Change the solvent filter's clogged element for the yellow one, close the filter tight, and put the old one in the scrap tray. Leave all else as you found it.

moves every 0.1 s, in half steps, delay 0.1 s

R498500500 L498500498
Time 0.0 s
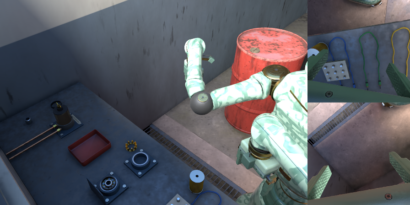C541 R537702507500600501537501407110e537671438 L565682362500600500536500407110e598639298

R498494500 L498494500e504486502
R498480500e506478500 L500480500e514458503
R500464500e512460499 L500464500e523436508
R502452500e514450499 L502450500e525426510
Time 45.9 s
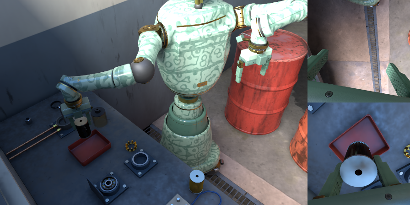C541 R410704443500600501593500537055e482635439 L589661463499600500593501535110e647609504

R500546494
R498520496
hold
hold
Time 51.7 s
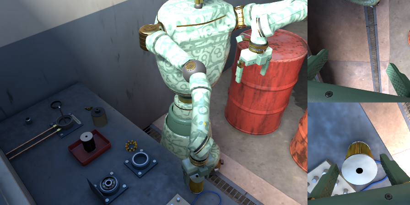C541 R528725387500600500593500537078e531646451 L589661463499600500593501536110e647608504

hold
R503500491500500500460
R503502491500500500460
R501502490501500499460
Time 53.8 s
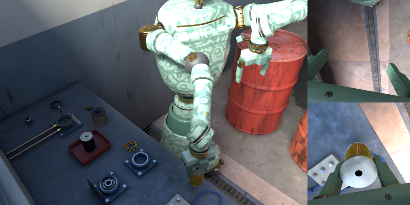C541 R528711387500600499593500537054e534638453 L589661463499600500593501536110e647609504

R472398512503500500500
R460406520
R439430530e514416538
R419456542e511424538
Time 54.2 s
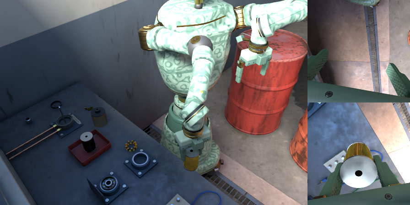C541 R521690392501600499593500537054e536623457 L589661463499600500593501536110e647609504

R411480551e508436535
R407494553e501448525
R407500553e494450521
R404498553
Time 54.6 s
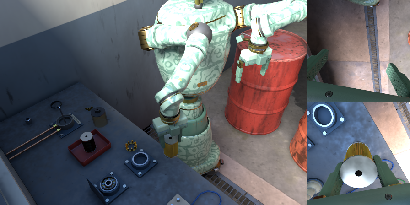C541 R502686404501600500593499537054e536613460 L589661463499600500593501535110e647609504

R406498554
R404498553
R404500553e463454501
R404500553e453450500
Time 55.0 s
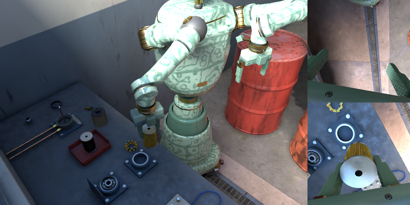C541 R482686416501600500593499537054e531606460 L589661463499600500593501536110e647609504

R406498554
R406500554
R407498553
R406498551e425456498
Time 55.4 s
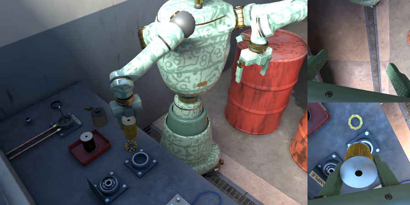C541 R462686429501600500593499537054e520600457 L589661463499600500593501536110e647609504

R406498551
R404498553
R404498553
R406498551499500501500
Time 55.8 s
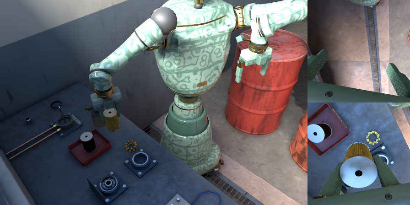C541 R442686441501600500593499537054e504595455 L589661463499600500593501535110e647609504

R406498551e400472516
R407498553e397474522
R406498551e396482523
R406498551e398488528
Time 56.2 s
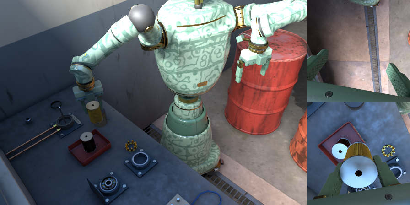C541 R422686453501600500593499537054e485592455 L589661463499600500593501535110e647609504

R404498553e399494532
R404498553e399498537
R406498551
R406498551
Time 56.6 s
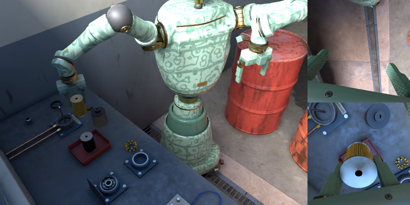C541 R402686466501600500593499537054e466592459 L589661463499600500593501535110e647609504

R403498551
R404500550
R408502548e415534541
R417506545e422540539
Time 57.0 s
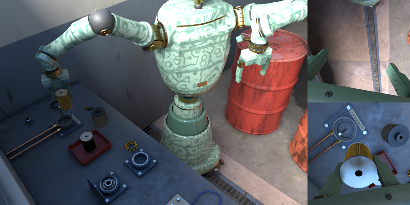C541 R382687478501600500593499537054e449597466 L589661463499600500593501535110e647609505

R442514530e440532535
R469520512e460522525
R486512500
hold
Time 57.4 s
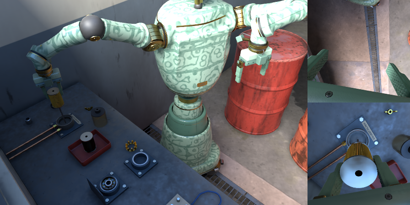C541 R372690484501600501593499537054e438604470 L589661463499600500593501536110e647609505

hold
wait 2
R500508497
R499518499e483514509
R499524499499500501500e482520505
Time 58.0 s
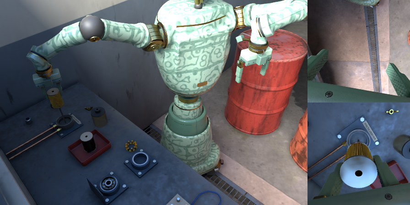C541 R372691484500600500593500537054e438605470 L589661463499600500593501536110e647609505

R497528497e482522505
R500540497
R498560496
R498572496
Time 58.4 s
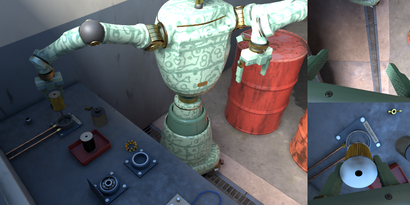C541 R372696485499600500593501537054e436609468 L589661464499600500593501536110e647609505

R498576496
R498578496
R498576496
R498568496
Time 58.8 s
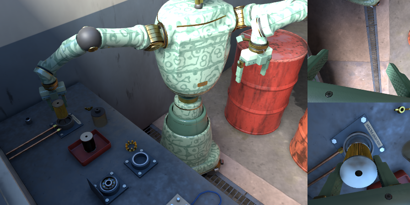C541 R372711484499600500593501537054e432616469 L589661464499600500593501535110e647609504

R500556497
R500544497
R498534496
R498522496
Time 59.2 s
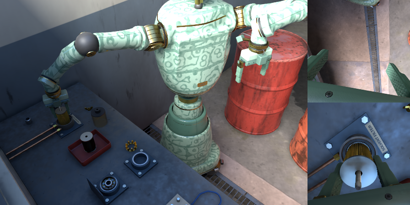C541 R372722484499600500593501537054e429621471 L589661463499600500593501536110e647609504

hold
hold
R499516499
R499512499
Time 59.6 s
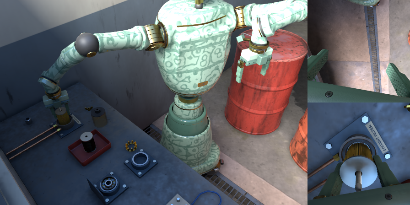C541 R372722484499600500593501537054e429622471 L589661464499600500593501535110e647609504

R499506499
R499502499500500497524
hold
hold
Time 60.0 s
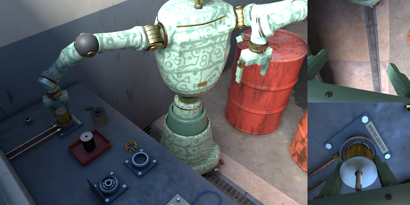C541 R372722484500600500593500537055e429622471 L589661463499600500593501536110e647609504

hold
hold
hold
hold
R498486496
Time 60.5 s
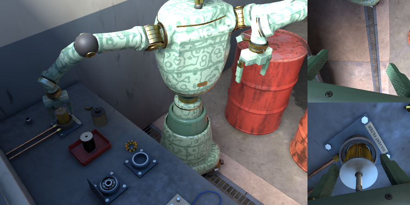C541 R372722485500600500593500537078e428622471 L589661463499600500593501535110e647609505

R498470496
R500446494e504470507
R501428496
R508430497
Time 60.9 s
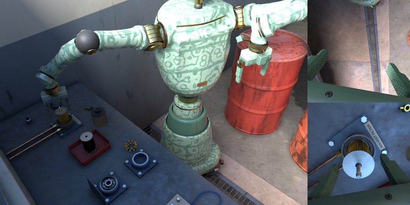C541 R372713484500600500593500537078e430618470 L589661463499600500593501536110e647609505

R521444498500500500517
R551464498
R579482500
R596494499
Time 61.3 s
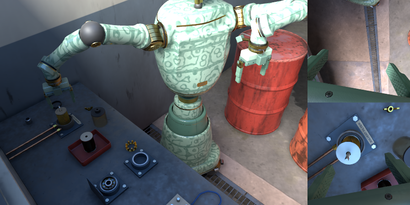C541 R380703485500600499593501537095e438609467 L589661463500600500593500536110e647609504

R599502499e537454502
R600506501e534454507
R599508499e530460509
R595516498e519466512
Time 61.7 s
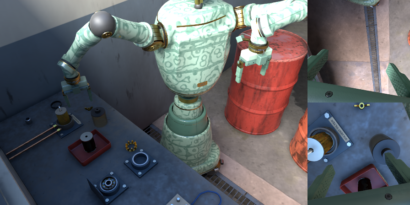C541 R401704486499600499593501537095e449599464 L589661463500600500593500536110e647609504

R582524500e503476517
R554526498e485492519
R525524496501500499500e474500519
R507514496e472498521
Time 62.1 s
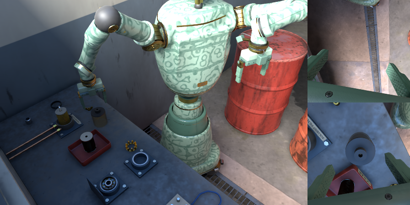C541 R416709486500600499593501537095e454594464 L589661463499600500593501536110e647609504

hold
R498500496
hold
hold
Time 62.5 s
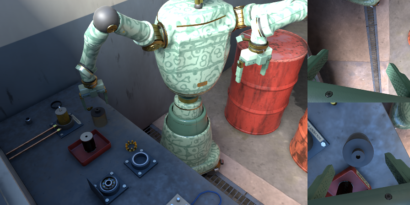C541 R417710486500600499593500537095e453595464 L589661463499600500593501536110e647609504

R496508496
R497520497503500500500
R497534497
R497548494
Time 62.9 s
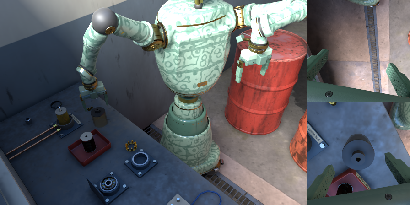C541 R416713486500600500593500537095e452596464 L589661463499600500593501536110e647609504

R496554496e444536519
R497552497e451540512
R497540497e459530514
R497526494e468520517
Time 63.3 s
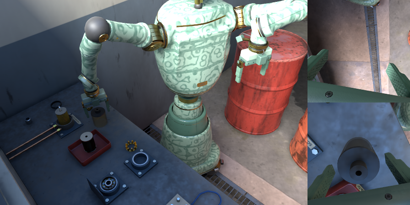C541 R416725487500600501593500537095e444604465 L589661463499600500593501536110e647609505

R497512494
hold
hold
R498498496500500500460
R498498496500500500460
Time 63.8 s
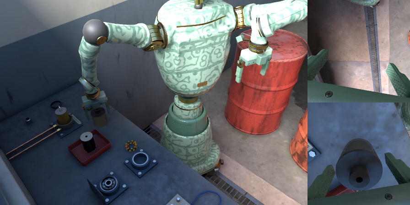C541 R416727487500600500593500537095e441606465 L589661463499600500593501536110e647609505

R498498496500500500460
R497498494500500500490
R497498494501500499490
R497498494501500499490
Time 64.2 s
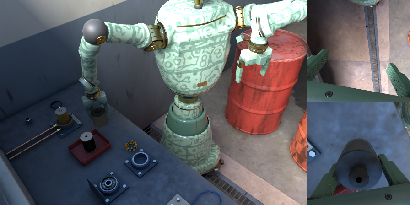C541 R416727487500600500593500537072e441606466 L589661463499600500593501536110e647609504

hold
hold
R498500496
hold
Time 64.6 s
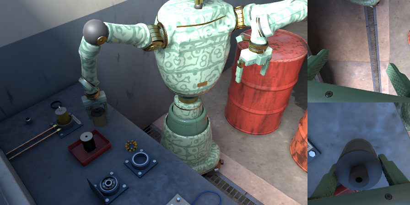C541 R416727487500600501593500537072e441606465 L589661463499600500593501535110e647609504

hold
R498484496
R498468496
R496442496
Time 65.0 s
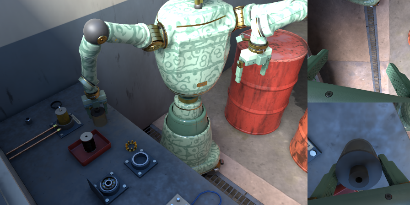C541 R416725487500600500593500537072e442606465 L589661463500600500593500536110e647609504

R494418495
R491404495500500500500
R486398495
R476398494
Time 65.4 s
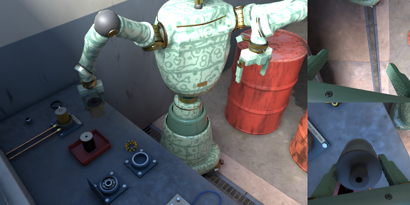C541 R415708487500600500593500537072e454597462 L589661463499600500593500536110e647609504

R466404493
R447422492e491476524
R429442491
R411470493
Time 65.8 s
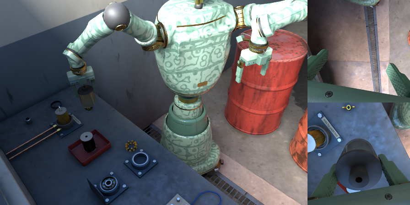C541 R407689486500600501593499537072e463591462 L589661463499600500593501536110e647609504

R401490492
R395500490
R395502490
R403510492
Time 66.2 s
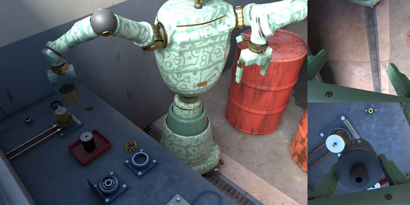C541 R386687485501600501593499537072e451597464 L589661463499600500593501536110e647609505

R418520492
R446528493e443532535
R476528494
R493516493
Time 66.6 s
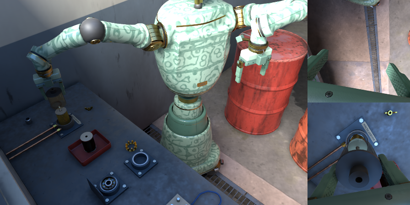C541 R372691485501600501593499537072e438606468 L588661463499600500593501535110e647609505

hold
R498500496
hold
R500502497
R501512496499500501500
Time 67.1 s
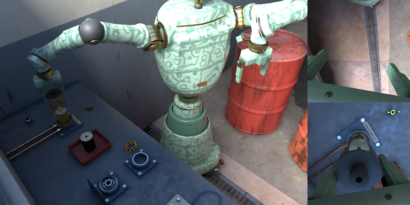C541 R371693484500600501593499537072e437607469 L589661463499600500593501536110e647609505

R501526496
R500548497
R500564497499500499500
R500566497
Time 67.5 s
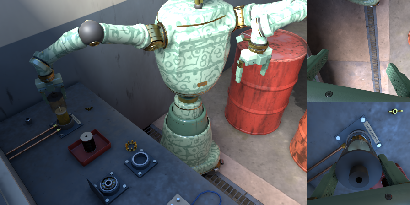C541 R372699484500600500593500537072e436609469 L589661463499600500593501535110e647609505

R500556497
R500538497
R498524496
R498520496
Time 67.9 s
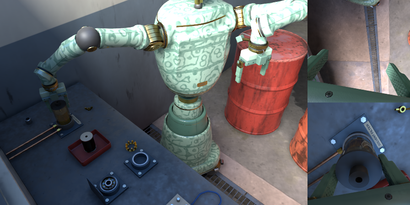C541 R372711484500600500593500537072e432615470 L589661463499600500593501535110e647609504

R498520496
R500520497
R500520497
R498518496
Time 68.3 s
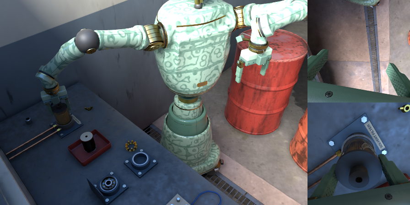C541 R372716484500600499593500537072e430618471 L589661463499600500593501536110e647609505

R498516496
hold
R500504497
hold
